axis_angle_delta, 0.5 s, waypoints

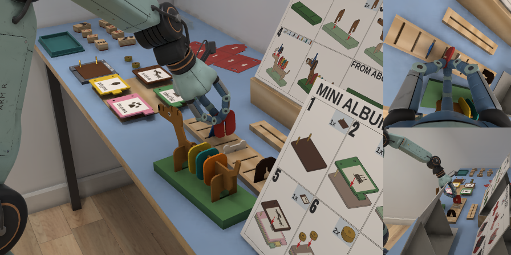R 501 112 888, 47 -6 -88, -12 -99 0, 0, tips 0 -10 146, 5 4 146, -5 4 146. Base. Camera -113 -779 1429, 46 75 -46, 84 -55 -5

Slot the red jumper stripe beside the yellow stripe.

position: -5.8 -3.1 7.4; rotation: 0.11 0.06 0.99 3.6; gripper: 2.2; thumb: 0.0 2.2 -1.4; index: -2.5 -1.5 -2.1; middle: 2.4 -1.6 -2.1
